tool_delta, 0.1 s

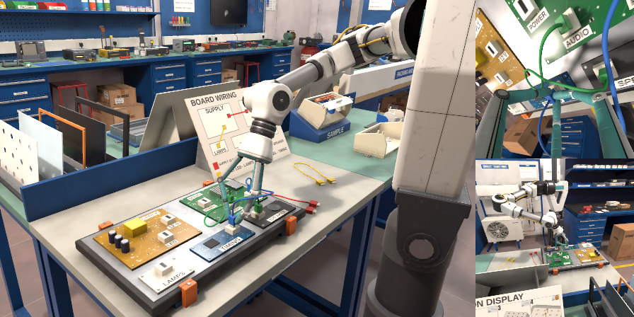R 4 448 753, -28 89 -36, 94 18 -29, 6, tips 0 -13 197, 1 2 194, -9 10 198. Base. Camera 1377, 1 37 93, 100 -2 0

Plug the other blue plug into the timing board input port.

R502501505499501500524t500526489i478486487m532477482 B500500500
